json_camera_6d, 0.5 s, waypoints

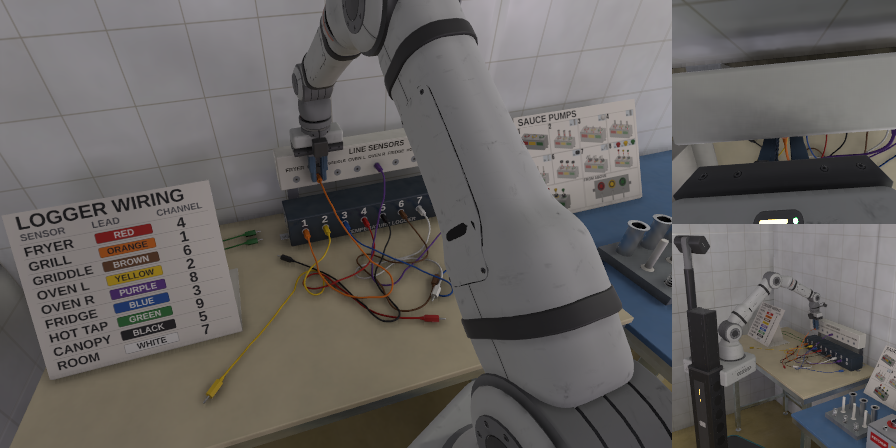R -42 -117 839, 1 74 68, 96 -19 19, 14. Base. Camera 568, -5 -81 -58
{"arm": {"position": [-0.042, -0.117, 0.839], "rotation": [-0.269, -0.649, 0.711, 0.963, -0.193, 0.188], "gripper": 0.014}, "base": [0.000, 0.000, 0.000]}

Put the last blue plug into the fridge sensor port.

{"arm": {"position": [-0.042, -0.117, 0.837], "rotation": [-0.269, -0.648, 0.713, 0.963, -0.193, 0.188], "gripper": 0.027}, "base": [0.000, 0.000, 0.000]}
